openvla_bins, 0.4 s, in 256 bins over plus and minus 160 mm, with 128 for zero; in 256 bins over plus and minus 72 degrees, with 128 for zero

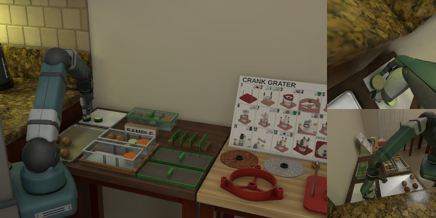R -360 33 1963, -1 98 18, 7 -17 98, 32, tips 15 14 124, 15 79 125, 6 43 74. Base. Camera 797, -1 -93 -38

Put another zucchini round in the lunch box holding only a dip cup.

128 128 128 128 128 128 62 128 133 128 128 124 128 128 128 128 128 128 128
